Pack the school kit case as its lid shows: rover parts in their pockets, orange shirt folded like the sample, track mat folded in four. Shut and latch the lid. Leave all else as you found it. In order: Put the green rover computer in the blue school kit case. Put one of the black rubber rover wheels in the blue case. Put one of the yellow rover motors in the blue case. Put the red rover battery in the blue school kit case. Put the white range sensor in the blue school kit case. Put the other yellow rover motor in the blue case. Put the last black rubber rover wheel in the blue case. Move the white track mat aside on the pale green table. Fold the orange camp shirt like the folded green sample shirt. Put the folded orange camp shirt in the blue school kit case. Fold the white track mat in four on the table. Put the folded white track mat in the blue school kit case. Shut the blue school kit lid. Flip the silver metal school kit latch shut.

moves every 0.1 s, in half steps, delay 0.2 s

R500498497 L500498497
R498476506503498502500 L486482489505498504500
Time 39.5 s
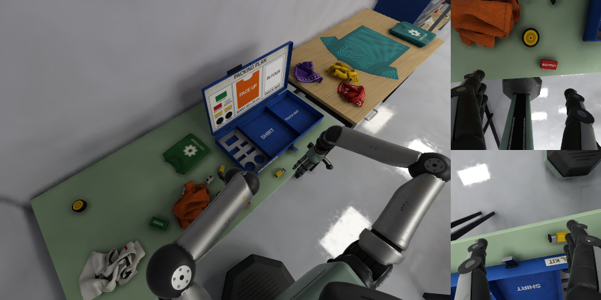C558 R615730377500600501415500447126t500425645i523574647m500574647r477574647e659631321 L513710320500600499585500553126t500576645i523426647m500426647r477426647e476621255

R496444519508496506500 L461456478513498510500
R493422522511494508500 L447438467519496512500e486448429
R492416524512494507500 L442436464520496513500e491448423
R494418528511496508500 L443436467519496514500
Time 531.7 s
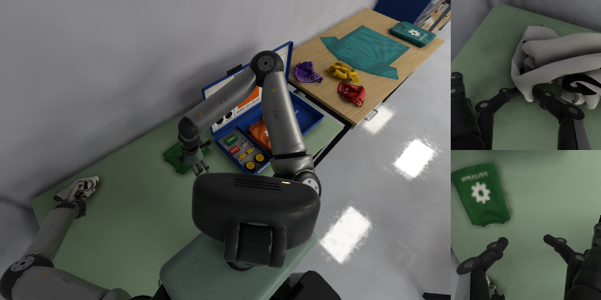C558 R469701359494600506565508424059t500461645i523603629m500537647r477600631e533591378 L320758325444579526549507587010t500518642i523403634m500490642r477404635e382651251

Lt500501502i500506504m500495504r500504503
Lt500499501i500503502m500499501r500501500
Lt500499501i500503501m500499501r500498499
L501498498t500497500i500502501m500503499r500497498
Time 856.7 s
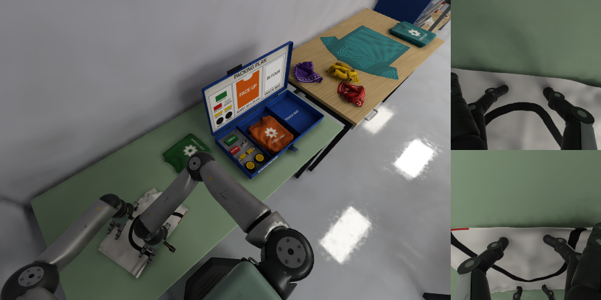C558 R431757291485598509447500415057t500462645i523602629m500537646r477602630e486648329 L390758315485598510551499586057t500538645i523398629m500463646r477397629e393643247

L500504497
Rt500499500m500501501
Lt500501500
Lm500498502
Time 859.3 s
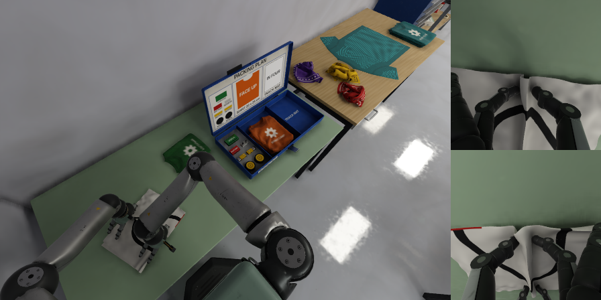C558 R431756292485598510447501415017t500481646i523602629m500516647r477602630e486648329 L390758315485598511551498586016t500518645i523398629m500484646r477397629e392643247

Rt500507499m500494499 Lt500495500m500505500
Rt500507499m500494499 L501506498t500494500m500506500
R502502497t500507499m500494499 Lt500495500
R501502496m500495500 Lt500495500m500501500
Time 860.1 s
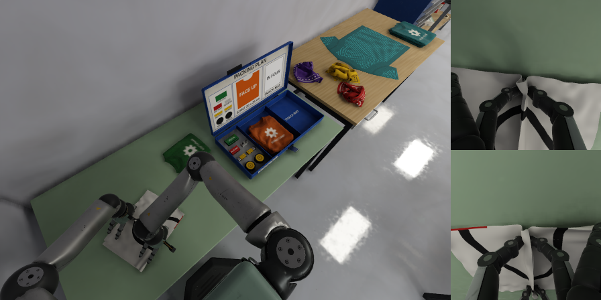C558 R431756291485598510447501415002t500489646i523602629m500508648r477602630e486648329 L390758315485598511551498586004t500509646i523398629m500487647r477397629e392643247

Rt500519491i500494505m500475486r500495504 Lt500483491i500506505m500527486r500506505
Rt500520490i500492506m500473484r500492507 Li500506505r500506505
Ri500493505 Li500506505r500506505
Ri500494505m500473485r500494505 Li500507505m500526487r500507505
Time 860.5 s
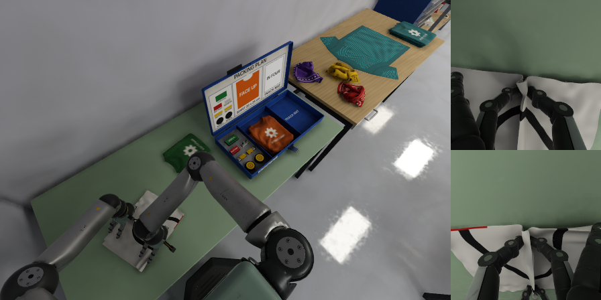C558 R431756291485598510447501415000t500490646i523599633m500507647r477599633e486648329 L390758315486598511551498586001t500508645i523404634m500489646r477403634e392643247

Ri500493504r500494505 Li500507504
Ri500493504 Li500504503r500503502
Ri500493504 Li500505503r500504503
R501498498i500493504r500498501 L500500497i500505503r500504503
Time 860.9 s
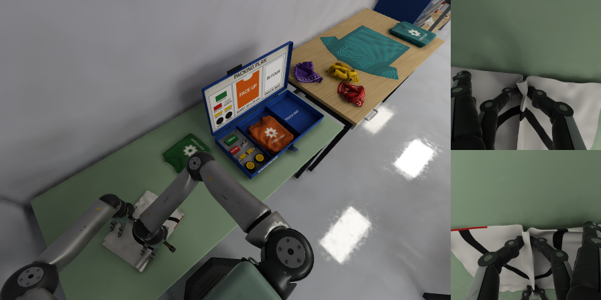C558 R431756291485598510447501415000t500490646i523589639m500507647r477591639e486648329 L390758315486598511551498586001t500508645i523412640m500489646r477410639e392643247

R501492498i500493504r500497502 L500494497i500502501r500502501
R501484498i500494503r500497502 L500486497i500502501r500499499
R501480498t500515493i500496502m500480490r500497502 L502480497
R501480498t500510496i500497501m500486494r500499501 L502478497
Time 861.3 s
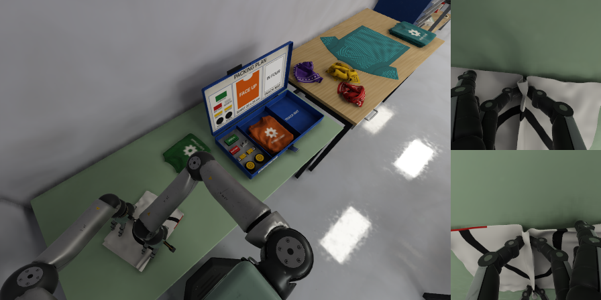C558 R431755291486598510447501415000t500490646i523581644m500507647r477587641e486647329 L390757315486598510551498586001t500508645i523415642m500490646r477414642e392642246

R503482500 L501480498i500502501
R503482500r500501499 L501480498
R500482500r500502498 L503482500
R501482498 L503482500i500501500
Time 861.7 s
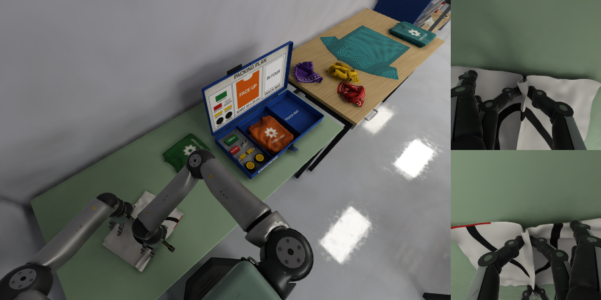C558 R431751291485598510447500415000t500490646i523578645m500507647r477586642e486645330 L390753315486598510551498586001t500508645i523417643m500490646r477416643e391639245

R501480498r500498501 L501480498
R503480500r500495503 L501480498i500502501
R503482500r500494503 L502482497i500503501
R501486498r500497502 L502486497
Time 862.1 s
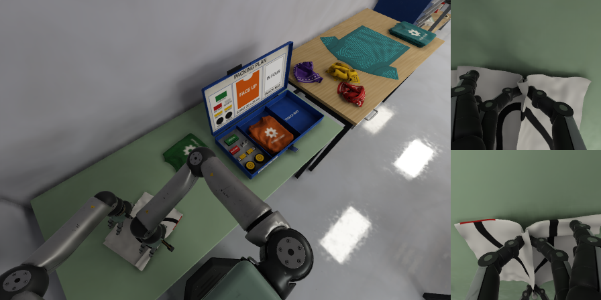C558 R431747291485598509447500415000t500490646i523577645m500507647r477586641e487642330 L390749315486598511551498586001t500508645i523419644m500490646r477416643e390637245

Rr500498501 Li500502501
R501498498r500498501
Rr500499500 Li500501500
hold
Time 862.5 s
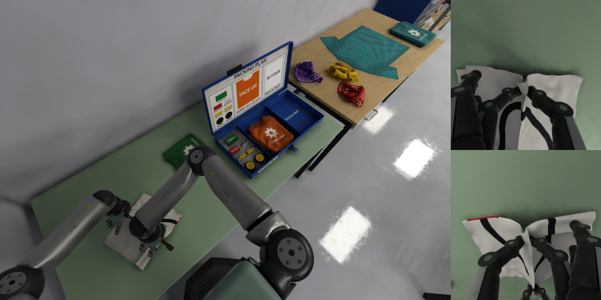C558 R431745291485598509447500415000t500490646i523577645m500507647r477580644e487641331 L390747315486598510551498586001t500508645i523423645m500490646r477416643e390636244

Rr500499500
Rr500498501
Rr500497501
R504500498
Rr500499500
R503498500
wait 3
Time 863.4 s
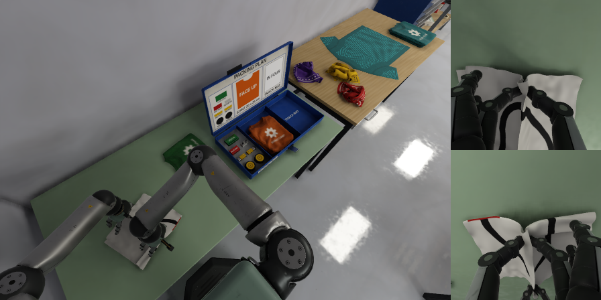C558 R431745292485598509447500415000t500490646i523577645m500507647r477577645e487641331 L390747315486598510551498586001t500508645i523423645m500490646r477416643e390636245

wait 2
R501484498 L503482500
R501468498 L503466500
R501462498 L501460498
R503464500e500474500 L501464496
R501464498 L501462498
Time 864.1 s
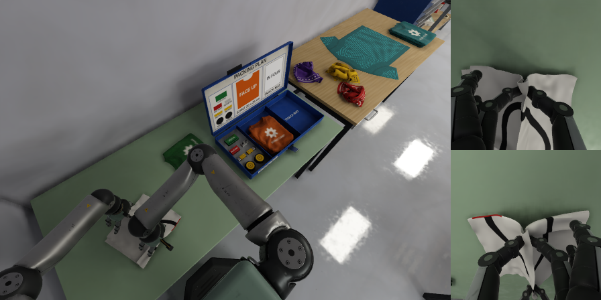C558 R431741291485598509447500415000t500490646i523577645m500507647r477577645e488638331 L390743315486598511551498586001t500508645i523423645m500490646r477416643e390632244

R500464500 L503464500
R502464501 L503464500
R503464500 L501462498
R501462498 L502464497
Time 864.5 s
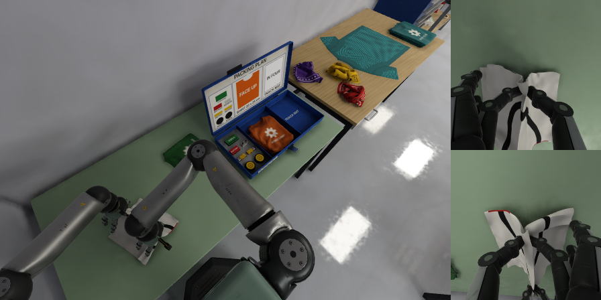C558 R431733291485598509447500415000t500490646i523577645m500507647r477577645e488632332 L390735315486598510551498586001t500508645i523423645m500490646r477416643e389627242

R501462498 L502462497
R503464500e502460494 L502462497
R503466500e502450491 L501462498
R501462498e502460491 L501464498
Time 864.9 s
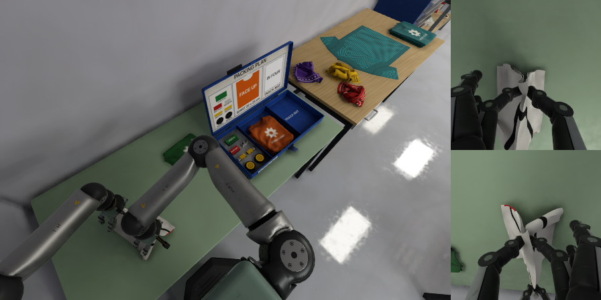C558 R431725291485598509447500415000t500490646i523577645m500507647r477577645e489626331 L390727315486598510551498586001t500508645i523423645m500490646r477416643e389622241

R502462497 L503464500
R506468495500502500500 L510466500500502500500
R509468494500506500500e503468492 L514468501500506500500
R510470493501508498500e501454486 L517470500499508502500
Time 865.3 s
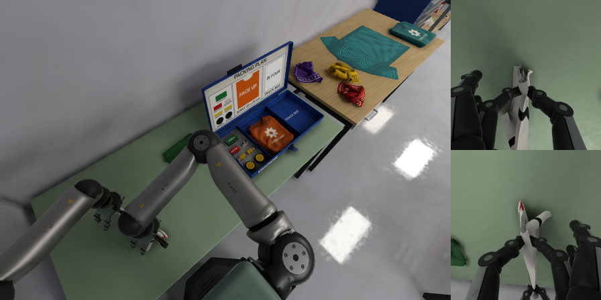C558 R431717291485598509447500415000t500490646i523577645m500507647r477577645e491619331 L390719315486598510551498586001t500508645i523423645m500490646r477416643e389618239

R510470490500508500500e503466490 L517470500500506500500
R510470490500506500500e507480498 L517468500500506500500
R510470493500506500500e507480498 L516468499500506500500
R510470493500506500500e506468489 L517470500500508500500
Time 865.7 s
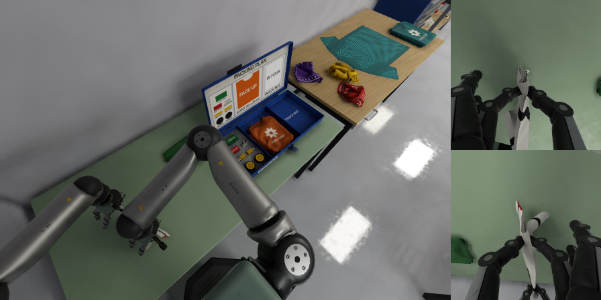C558 R433711290486598510443500418000t500490646i523577645m500507647r477577645e491611328 L394713315486598511556498583001t500508645i523423645m500490646r477416643e390614239

R510470493500508500500e508460486 L517472500500508500500
R513476492500510500500e507468488 L522476501500508500500
R514480491500510500500e504486495 L524480505500510500500
R513482492500510500500 L525482507500512500500
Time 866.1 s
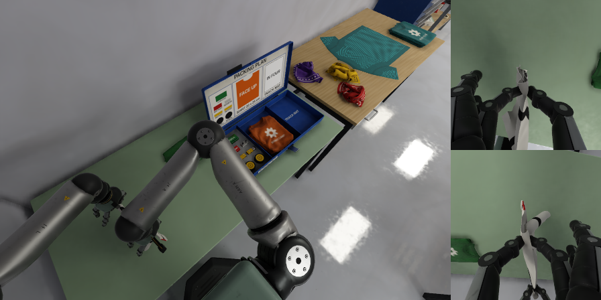C558 R435705288486598511438500421000t500490646i523577645m500507647r477577645e493603326 L397707316487598512560499580001t500508645i523423645m500490646r477416643e391610239

R512484494498512499500 L525482507500512500500
R513484492500512500500e503486492 L525482507500510500500
R513482492500510500500e504476485 L526482505500510500500
R513482492501510498500e504476488 L525482504500512500500
